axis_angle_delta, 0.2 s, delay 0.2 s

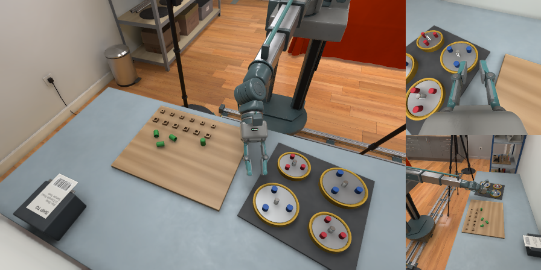R 1006 53 79, 78 37 -50, 42 -91 0, 27. Base. Camera 1369 97 633, -58 -32 -75, -41 91 -7

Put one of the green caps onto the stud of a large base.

position: -1.9 -10.9 -0.3; rotation: 0.02 -0.01 1.00 2.9
base: 0.0 0.0 0.0
